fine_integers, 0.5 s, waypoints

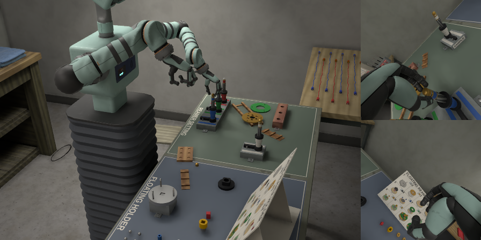R 455 -332 1393, 0 0 -100, 100 0 0, 14, tips 14 21 91, 14 58 92, 5 36 62. L 379 274 1081, -1 -1 -100, -100 -6 1, 18, tips 12 -24 105, 20 -55 106, 5 -55 105. Base. Camera 888 -1475 1952, -32 81 -49, 94 35 -3
45541,-33235,139252,22211,22189,39,1398,1425,2066,9085,1431,5813,9196,523,3636,6200,37921,27362,108057,22775,-21424,-50,1815,1245,-2412,10458,2044,-5464,10575,547,-5510,10521,0,0,0

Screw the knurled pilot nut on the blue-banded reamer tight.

45732,-33383,139166,22211,22196,34,1448,1429,1994,9062,1431,5819,9191,524,3637,6211,38140,27223,107894,25382,-18418,-101,0,1280,-2915,10484,1956,-4618,10520,548,-4968,10540,-5,-1,2
